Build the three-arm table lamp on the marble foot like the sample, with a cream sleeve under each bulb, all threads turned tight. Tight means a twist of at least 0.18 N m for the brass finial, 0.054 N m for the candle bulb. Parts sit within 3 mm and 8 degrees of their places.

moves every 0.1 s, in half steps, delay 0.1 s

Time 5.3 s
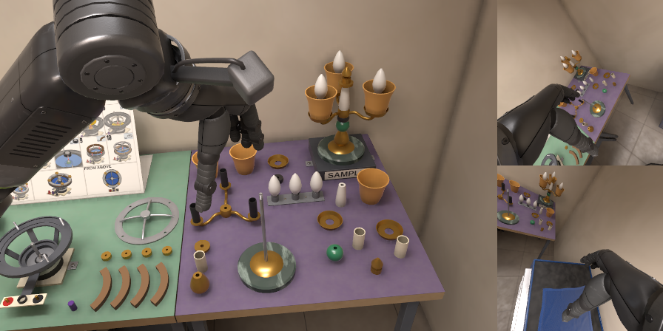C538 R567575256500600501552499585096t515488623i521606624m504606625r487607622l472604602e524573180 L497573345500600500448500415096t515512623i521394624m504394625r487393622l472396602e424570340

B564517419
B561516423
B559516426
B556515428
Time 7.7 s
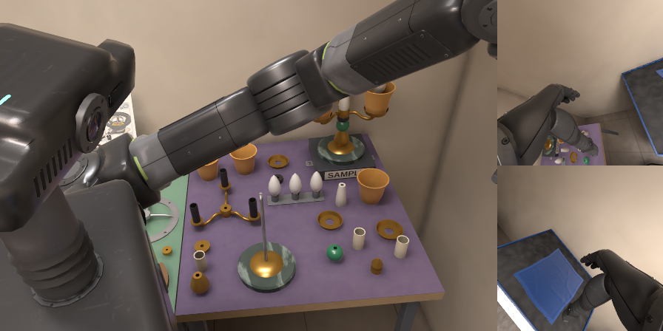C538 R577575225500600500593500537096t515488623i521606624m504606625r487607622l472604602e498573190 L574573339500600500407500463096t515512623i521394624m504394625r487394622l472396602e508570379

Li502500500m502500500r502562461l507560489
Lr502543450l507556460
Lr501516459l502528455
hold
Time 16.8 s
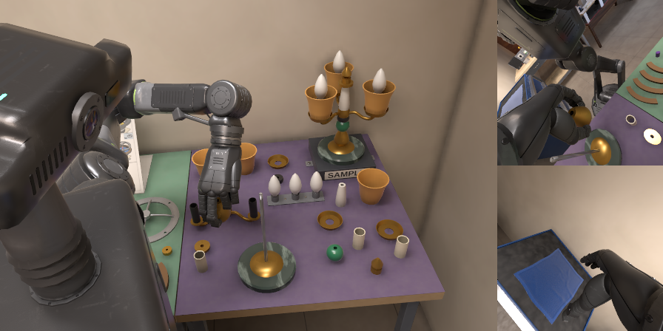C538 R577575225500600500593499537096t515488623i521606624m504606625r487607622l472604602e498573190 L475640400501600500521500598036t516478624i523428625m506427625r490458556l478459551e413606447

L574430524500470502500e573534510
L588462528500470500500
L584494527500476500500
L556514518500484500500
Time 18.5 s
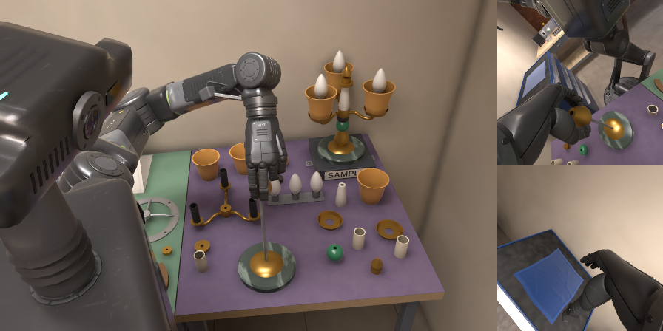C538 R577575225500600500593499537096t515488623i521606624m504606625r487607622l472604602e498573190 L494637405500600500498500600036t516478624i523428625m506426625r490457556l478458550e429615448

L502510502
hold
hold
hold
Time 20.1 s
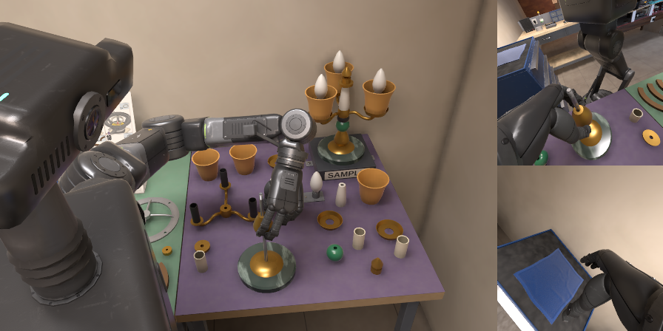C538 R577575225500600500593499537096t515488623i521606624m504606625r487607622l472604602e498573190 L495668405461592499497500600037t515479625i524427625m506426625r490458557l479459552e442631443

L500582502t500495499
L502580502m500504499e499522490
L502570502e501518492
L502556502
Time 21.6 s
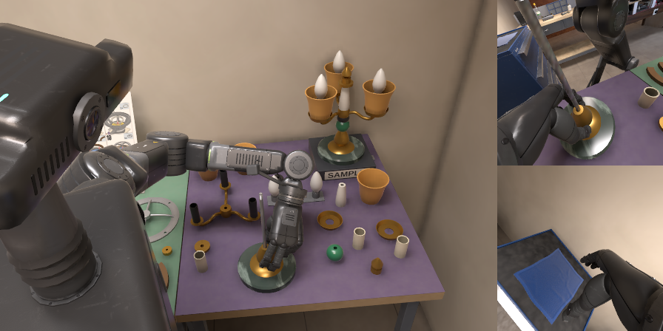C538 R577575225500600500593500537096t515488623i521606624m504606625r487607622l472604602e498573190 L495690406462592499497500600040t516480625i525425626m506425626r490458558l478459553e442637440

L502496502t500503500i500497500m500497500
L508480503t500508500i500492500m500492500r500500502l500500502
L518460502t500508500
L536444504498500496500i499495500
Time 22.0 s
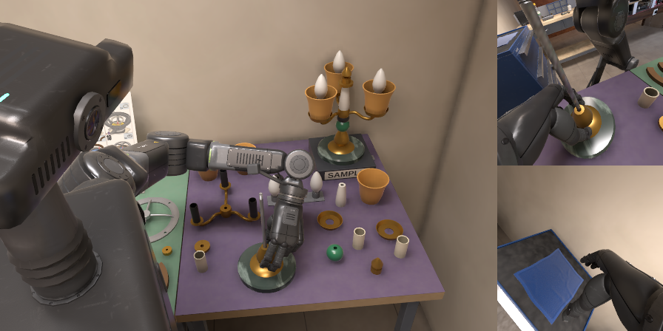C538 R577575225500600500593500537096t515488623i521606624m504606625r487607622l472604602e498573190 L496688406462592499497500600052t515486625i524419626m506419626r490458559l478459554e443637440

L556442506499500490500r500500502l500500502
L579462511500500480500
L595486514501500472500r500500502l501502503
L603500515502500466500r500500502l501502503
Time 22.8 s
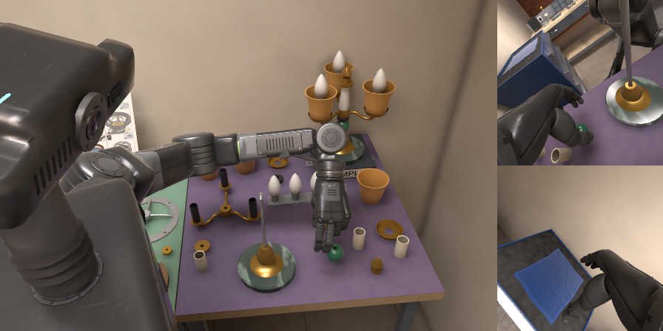C538 R577575225500600500593500537096t515488623i521606624m504606625r487607622l472604602e498573190 L530680410493600499497500600059t515490625i524416626m506416626r490458564l479461560e462637435

L526528505501500490500
L504522502r500501501
hold
L498500502
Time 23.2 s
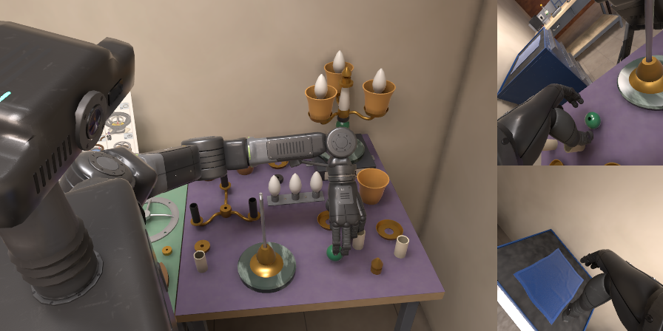C538 R577575225500600500593500537096t515488623i521606624m504606625r487607622l472604602e499573190 L536685411499600500497500600059t515490625i524416626m506416626r490459565l479461560e463638433

hold
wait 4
L496498502
hold
hold
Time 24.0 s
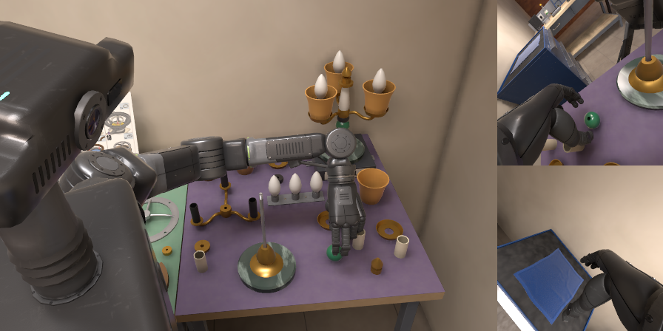C538 R577575225500600500593500537096t515488623i521606624m504606625r487607622l472604602e499573190 L536685411500600500497500600059t515490625i524416626m506416626r490459566l479461560e463638433

hold
L500516502t500499500m500501500
L498534502t500494499i500502499m500503499r500500499l500500498
L498546500t500499500i500499500m500501500r500500501l500500499
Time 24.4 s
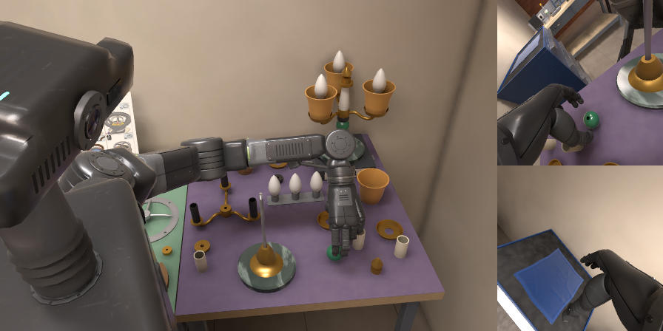C538 R577575225500600500593500537096t515488623i521606624m504606625r487607622l472604602e499573190 L536688411500600500497500600056t515488625i523417625m506417625r490459565l479461559e463639433

L498546500t500495500i500503500m500503500r500500499l500500499
L498538500t500502500i500501500m500499500r500500501l500500501
L498524502i500501500
L498510502m500499500
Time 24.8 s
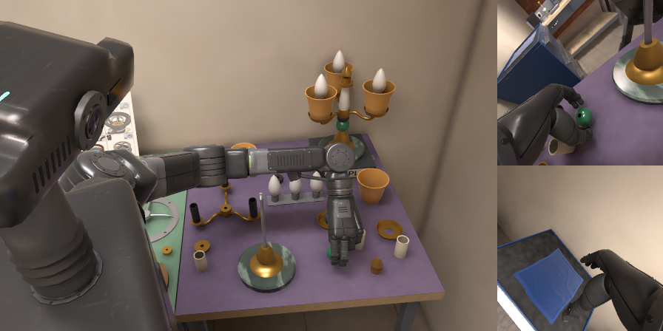C538 R577575225500600500593500537096t515488623i521606624m504606625r487607622l472604602e499573190 L536696411499600500497500600054t515487624i523418625m506418625r490459566l479461559e463642431

hold
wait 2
Lt500494500i500506500m500506500
Lt500488500i500511500m500511500
Lt500488500i500512500m500512500
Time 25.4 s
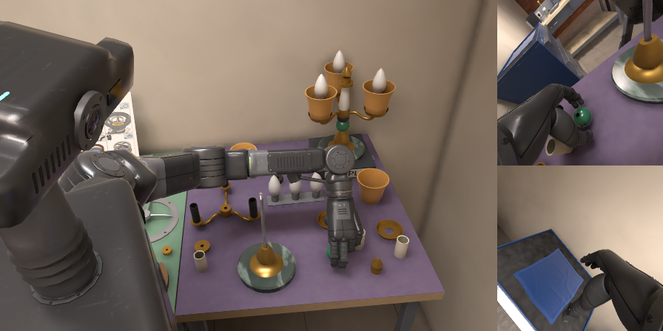C538 R577575225500600500593500537096t515488623i521606624m504606625r487607622l472604602e499573190 L536696411500600500497500600049t515486624i524421626m506421625r490459566l479461559e463642431

Lt500498500i500501500m500501500
Lt500497499i500500499m500501499r500500498l500500498
Lt500494499i500501499r500500497l501500497
L500488502t500492499i500505499m500505499
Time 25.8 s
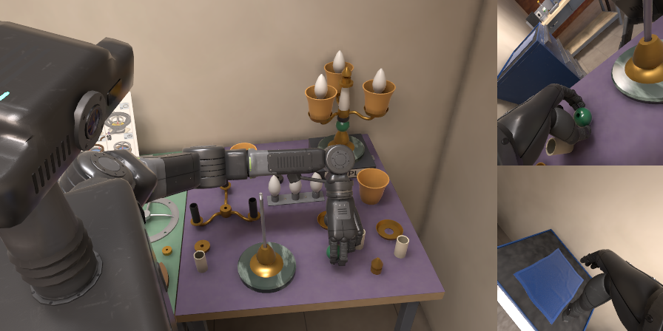C538 R577575225500600500593500537096t515488623i521606624m504606625r487607622l472604602e499573190 L536696411500600500497500600037t515479624i524427625m506426625r490459565l479461558e463642431

L498470502r500500497l501499497
L492444499t500494499m500505499r500500497
L480424498t501495499i499504500m500504499l500500498
L466410498t500497500m500503500r499500497l500500498
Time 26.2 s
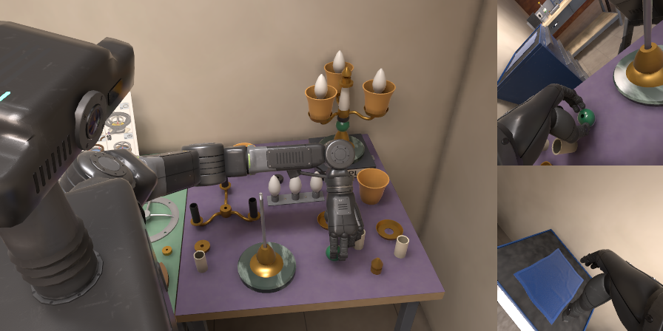C538 R577575225500600500593500537096t515488623i521606624m504606625r487607622l472604602e499573190 L535689410500600500497500600026t515472623i524431624m506431624r491459561l479460555e461639433

L454406497t500497500i500503500l500500498e458466536
L456422497t499503501i501499500m500498501r500500506l500501505
L472456499t499505501i501498501m500498501l500501506
Lr500500505
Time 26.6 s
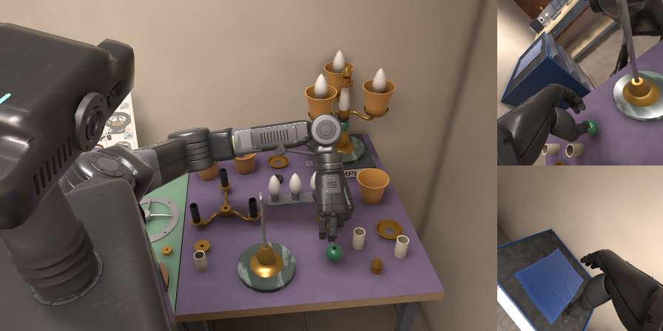C538 R577575225500600500593500537096t515488623i521606624m504606625r487607622l472604602e498573190 L527672410500600500497500600024t515471624i524433625m506432625r490460563l479461556e455634439

hold
L502500502500500500500t500502500i500499500m500499500
L510508503t500507500i500494500m500494500
L522520502t500512500i500488500m500488500
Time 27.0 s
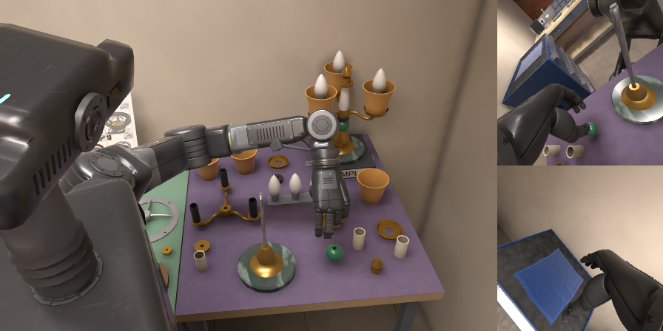C538 R577575225500600500593500537096t515488623i521606624m504606625r487607622l472604602e498573190 L527672410500600500497500600030t515475624i524431626m506431625r490460566l479461559e455634439

L536538504t500512500i500488500m500488500
L544552505
L536554506
L520544504
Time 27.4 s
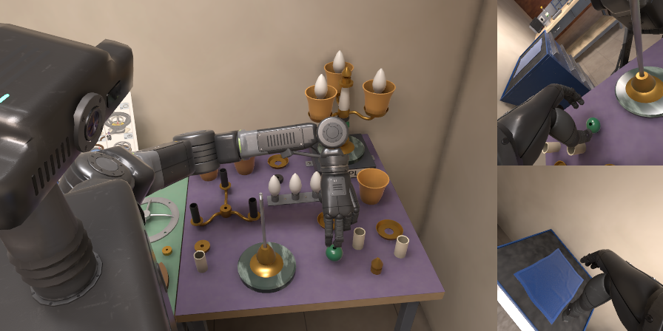C538 R577575225500600500593500537096t515488623i521606624m504606625r487607622l472604602e498573190 L534680410500600500497500600055t515488624i524418626m506418625r490460566l479461559e462637434

L506526503
hold
hold
hold
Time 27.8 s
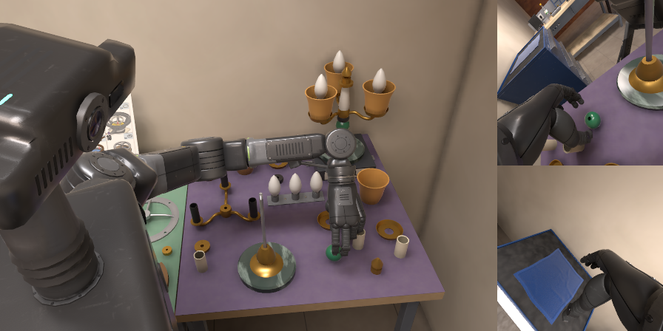C538 R577575225500600500593500537096t515488623i521606624m504606625r487607622l472604602e498573190 L536685410500600500497500600056t515488624i524418626m506418625r490460566l479461559e463638433

hold
L498516502
L496532502
L496546502
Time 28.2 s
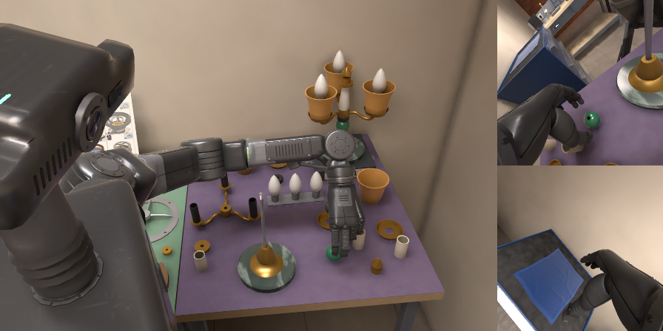C538 R577575225500600500593500537096t515488623i521606624m504606625r487607622l472604602e498573190 L536688411500600500497500600056t515488624i524418626m506418625r490460566l479461559e463639433

L498548502
L498538502
L498524502
hold
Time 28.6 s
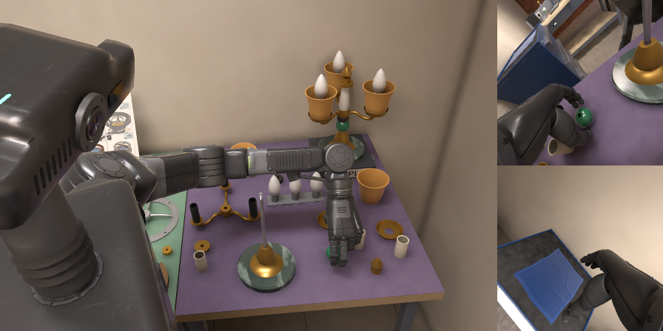C538 R577575225500600500593500537096t515488623i521606624m504606625r487607622l472604602e498573190 L535696411500600500497500600056t515488624i524418626m506418625r490460566l479461559e463642431

hold
hold
Lt500496500i500503500m500503500
Lt500490500i500508500m500508500
Lt500487500i500512500m500512500
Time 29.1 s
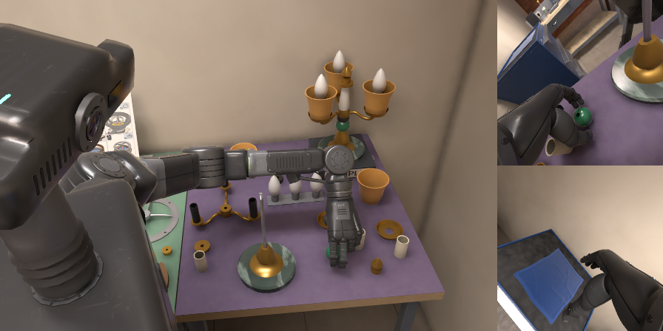C538 R577575225500600500593500537096t515488623i521606624m504606625r487607622l472604602e498573190 L535696411500600500497500600049t515485624i524421626m506421625r490460566l479461559e463642431

Lt500499500i500501500m500502500
Lt501495499i499503499m500502499r500500499l500500499
Lm500502499r500500497l501500497
L498496502i500504499
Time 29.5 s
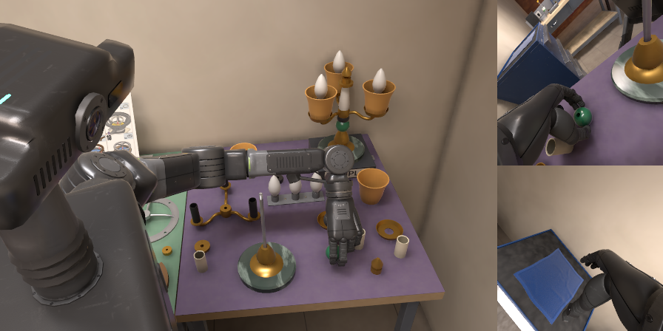C538 R577575225500600500593500537096t515488623i521606624m504606625r487607622l472604602e498573190 L535696411500600500497500600036t515478624i523427625m506426625r490460565l479461558e463642431

L498480502t500496500m500503500r500500497l501500497
L496458500r500500497
L488434499t500496500i500502500l500499498
L474418497t500496499i500503500m500502499r500499498
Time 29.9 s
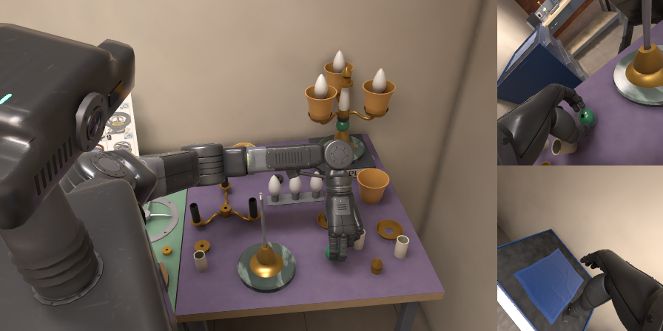C538 R577575225500600500593500537096t515488623i521606624m504606625r487607622l472604602e498573190 L535689410500600500497500600030t515474624i524429625m506429625r490460561l479461555e462640433

L460406498498500500500t500496499i500503500m500503499r500499498l500499498e464464534
L458420498t500502501i500502501m500502501r500500506l500501505e465468530
L474456499t500500501i500499501m500500501r500500506
Lt500504501m500499501r500500505
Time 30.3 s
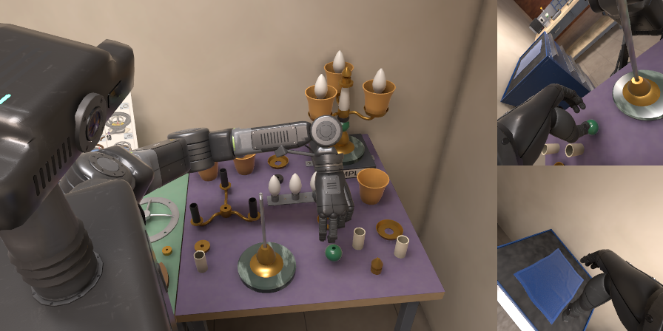C538 R577575225500600500593500537096t515488623i521606624m504606625r487607622l472604602e498573190 L528674410501600500497500600027t515473624i524432625m506431625r490460565l479461558e455634438

Lt500501500i500501500m500501500
L500500502500500500500t500503500i500499500m500499500
L508506503t500507500i500494500m500494500
L520514504t500512500i500488500m500488500
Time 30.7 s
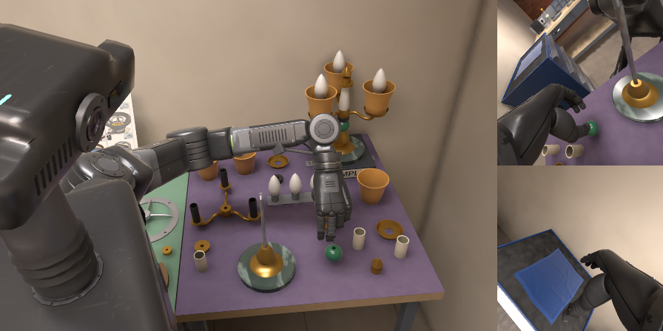C538 R577575225500600500593500537096t515488623i521606624m504606625r487607622l472604602e498573190 L528675410500600500497500600032t515477624i524429626m506429625r490460566l479461559e456635438

L530530505t500512500i500488500m500488500
L534542506
L528544505m500497500
L516536504500500500500
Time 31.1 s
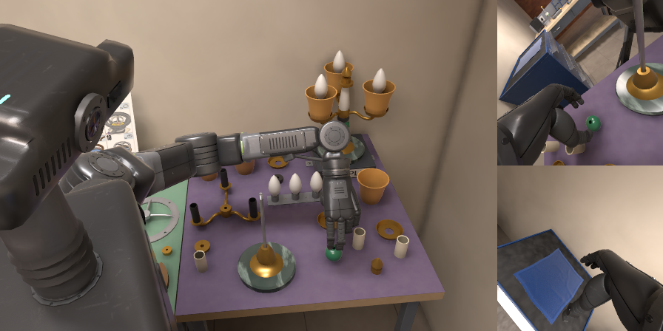C538 R577575225500600500593500537096t515488623i521606624m504606625r487607622l472604602e498573190 L535682410500600500497500600056t515488624i524418626m506418625r490460566l479461559e462637435

L504522502
hold
hold
hold
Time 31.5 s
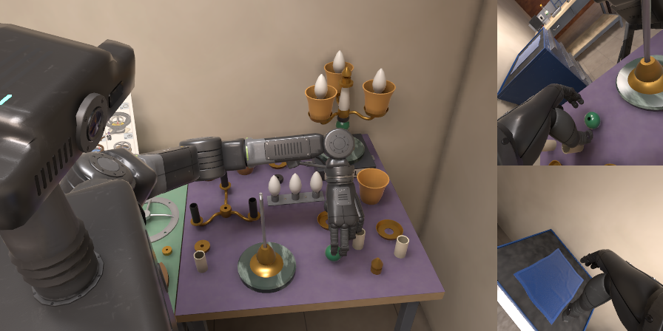C538 R577575225500600500593500537096t515488623i521606624m504606625r487607622l472604602e498573190 L535685410500600500497500600056t515489624i524418626m506418625r490460566l479461559e462638434

hold
L498516502
L498534502
L498546502
L498546502
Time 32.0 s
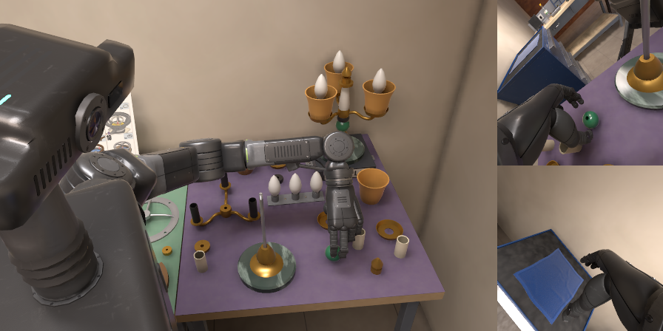C538 R577575225500600500593500537096t515488623i521606624m504606625r487607622l472604602e498573190 L535689411500600500497500600056t515489624i524418626m506418625r490460566l479461559e462640433

L498536500
L498524500
L500510502
hold
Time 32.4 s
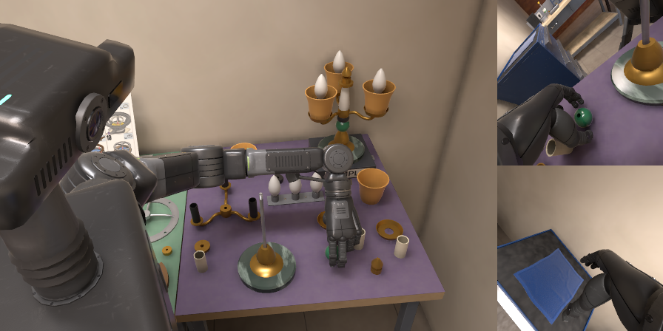C538 R577575225500600500593500537096t515488623i521606624m504606625r487607622l472604602e498573190 L535696410500600500497500600056t515489624i524418626m506418625r490460566l479461559e463642431

hold
hold
Lt500493500i500505500m500506500
Lt500488500i500511500m500511500
Lt500487500i500512500m500512500
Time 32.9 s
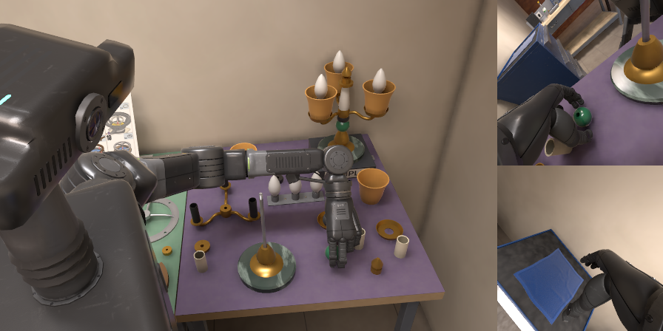C538 R577575225500600500593500537096t515488623i521606624m504606625r487607622l472604602e498573190 L535696411500600500497500600045t515483624i524423626m506423625r490460566l479461559e463642431

Lt500498500i500501500m500501500
Lt500496499i500501499m500501499r500500498l500499499
Lt500494499i499502499m500502499r500500497l501500497
L498488502t500492499i499505499m500505499l501499497
L498470500r500500497
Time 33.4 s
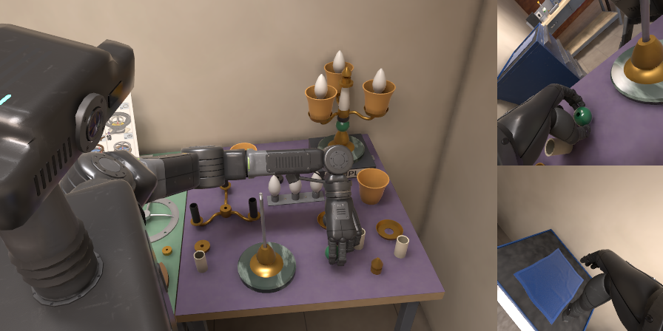C538 R577575225500600500593500537096t515488623i521606624m504606625r487607622l472604602e498573190 L535696411500600500497500600035t515477624i524427625m506427625r490460564l479461557e462642431

L492444499t501493499m500505499r500500497l500500498
L482424498t501492499i500504500l500500498
L466410498r500500497l500500498e471468531
L454404495l500499498e460464534
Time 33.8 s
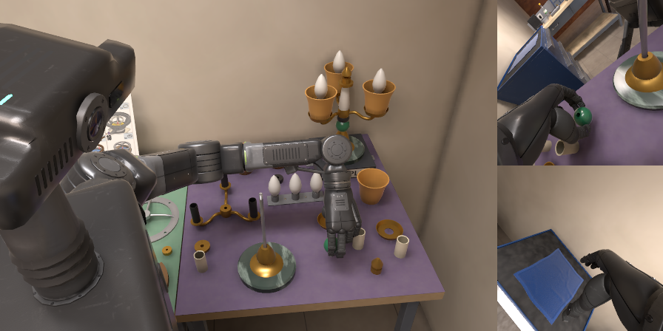C538 R577575225500600500593500537096t515488623i521606624m504606625r487607622l472604602e498573190 L533685410500600500497500600034t515477624i524428625m506428625r491460561l479460555e459638436

L446404494r499499497l500499498e456464532
L444404494e459466528
L444404494t500492498r500499498l500499498e461464526
L446402494
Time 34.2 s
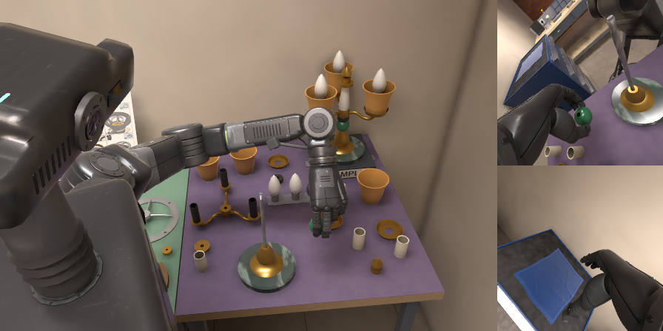C538 R577575225500600500593500537096t515488623i521606624m504606625r487607622l472604602e498573190 L523665409500600500497500600034t515477624i524428626m506428625r490459558l478459552e450630442

L446402494
L446402494r499499499
L446404494
L446404494
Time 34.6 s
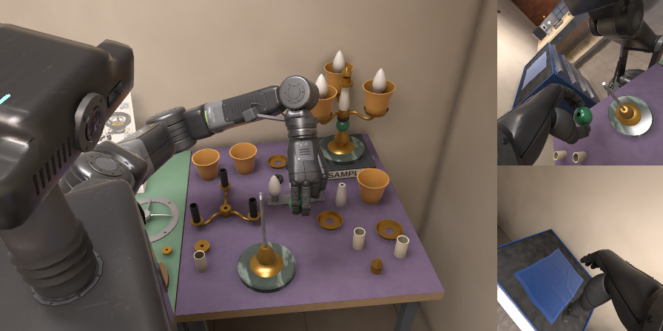C538 R577575225500600500593500537096t515488623i521606624m504606625r487607622l472604602e498573190 L512646407501600500497500600034t515477624i524428626m506428625r490458556l478459551e444623445

L440418494
L428440492
L434470493
L454502495
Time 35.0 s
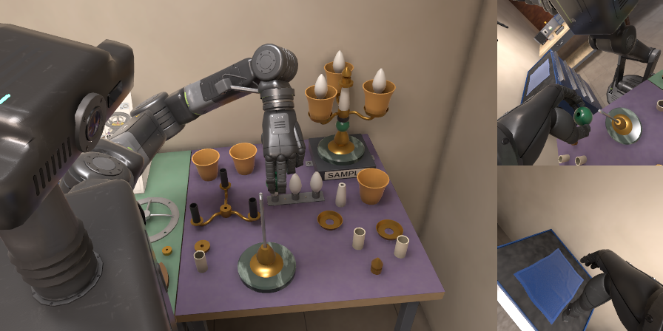C538 R577575225500600500593500537096t515488623i521606624m504606625r487607622l472604602e498573190 L499631406500600500497500600034t515477624i524428626m506428625r490458556l478458551e434616448

L478516500
hold
hold
hold
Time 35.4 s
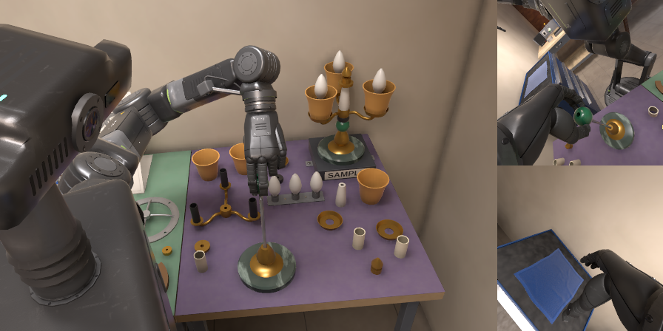C538 R577575225500600500593499537096t515488623i521606624m504606625r487607622l472604602e498573190 L494633405500600500497500600034t515477624i524428626m506428625r490458556l478458551e430616448

hold
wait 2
L500502502
L502506502
L502510502
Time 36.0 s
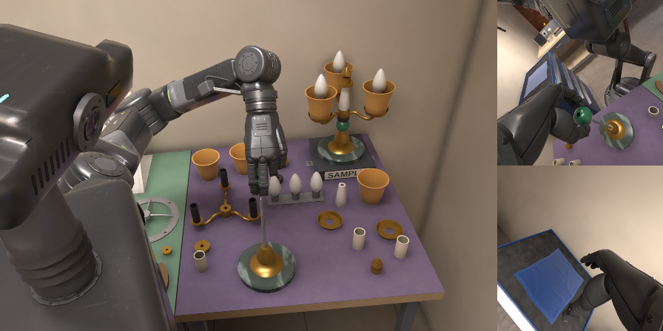C538 R577575225500600500593499537096t515488623i521606624m504606625r487607622l472604602e498573190 L495633405500600500497500600034t515477624i524428626m506428625r490458556l478458551e430616448

L502512502
L500512502
L500512502
L500510500
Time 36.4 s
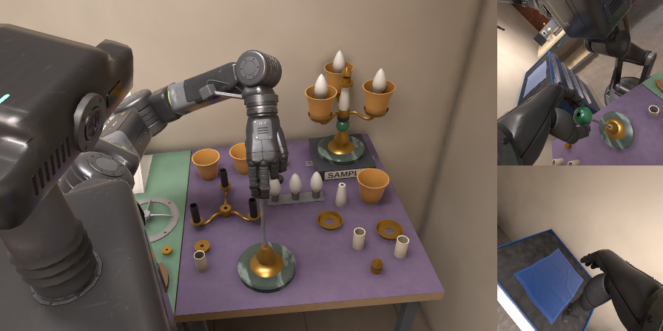C538 R577575225500600500593500537096t515488623i521606624m504606625r487607622l472604602e498573190 L495636405500600500497500600034t515477624i524428626m506428625r490458556l478458551e430616448

L500510500
hold
L500502502
hold
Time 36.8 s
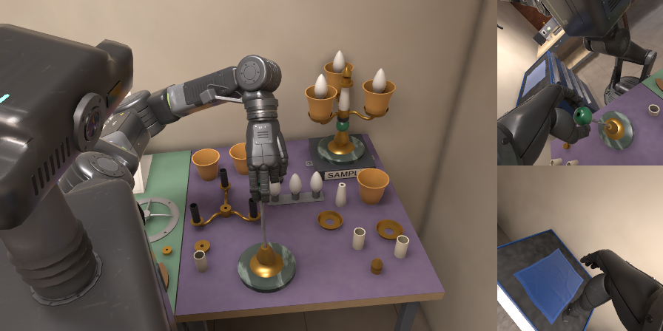C538 R577575225500600500593499537096t515488623i521606624m504606625r487607622l472604602e498573190 L495638405500600500497500600034t515477624i524428626m506428625r490458556l478458551e429617448

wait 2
L502514502500500502500
L502528500499500506500t501493499r500499500
L504538500500500516500t501494499m500503500e518512498
L506540501499500526500r500500501l500500501
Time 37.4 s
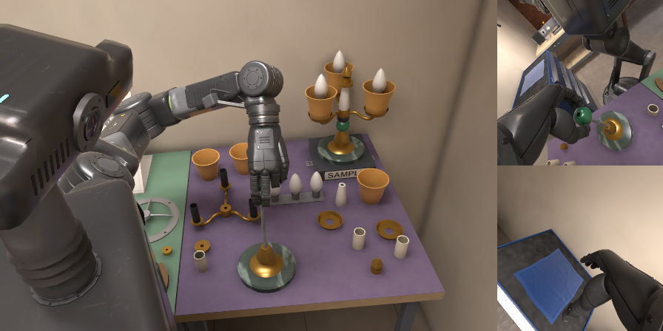C538 R577575225500600500593499537096t515488623i521606624m504606625r487607622l472604602e498573190 L495642405495600500497500600034t515477624i524428626m506428625r490457556l478458551e430618447

L508544503499500532500t501494499
L508548503500500536500t501495499
L506548503500500536500r500500501
L506550501500500534500t501494499m500504499l501501501
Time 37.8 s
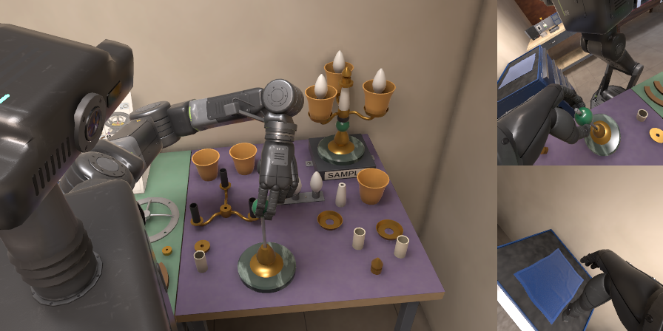C538 R577575225500600500593500537096t515488623i521606624m504606625r487607622l472604602e498573190 L495652405471596499497500600033t515477624i524429626m506428626r490458557l478458552e440624446

L504558500500500522500
L502568502499500512500
L498574502500500504500m500503499
L498574502
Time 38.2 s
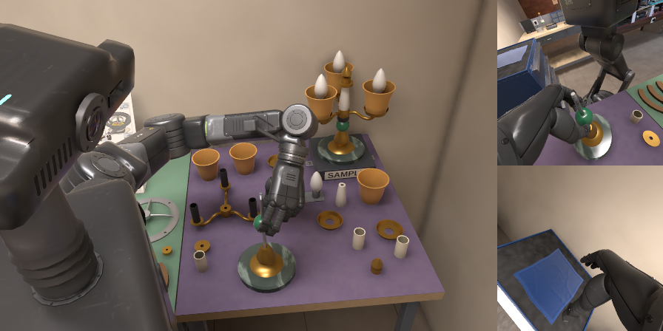C538 R577575225500600500593500537096t515488623i521606624m504606625r487607622l472604602e498573190 L496665405460592498497500600033t515476624i524429625m506429626r490458558l478459553e443630443

L498562502
L498546502
L498530502
L500518502
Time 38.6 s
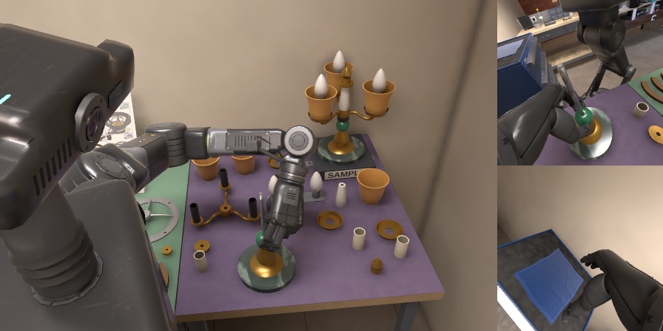C538 R577575225500600500593500537096t515488623i521606624m504606625r487607622l472604602e498573190 L496675405460592499497500600033t515476624i524429625m506428625r490458558l478459553e442633442

L500508502
Lt500496499r500500501l500500501
L498502502
Lt500495499
hold
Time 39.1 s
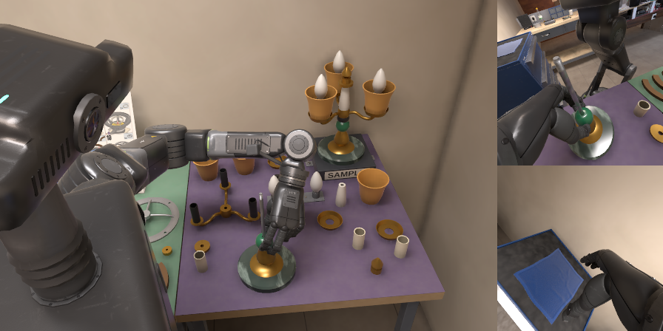C538 R577575225500600500593500537096t515488623i521606624m504606625r487607622l472604602e498573190 L496676405461592499497500600033t516477624i524429625m506429625r490458559l478459554e442634442

Lt500497500i500501500m500501500
L498504502t500501500i500500501m500500501
Li500499500m500499500
Lt500502500i500498500m500498500
Lt500502500i500498499m500497499
Lt500503500i500497500m500497500
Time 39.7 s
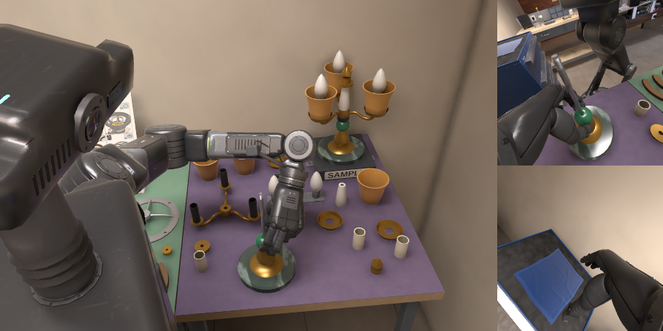C538 R577575225500600500593500537096t515488623i521606624m504606625r487607622l472604602e498573190 L495677405461592499497500600037t515479624i524427626m506427626r490458559l478459554e442634442

L504486500t500508500i500491500m500492500r500500502l500500502
L514466501t500508500m500492500r500502503l501502503
L525446507500498498500r500502504
L537438516500494498500t500503500m500498500r500502503l501501503
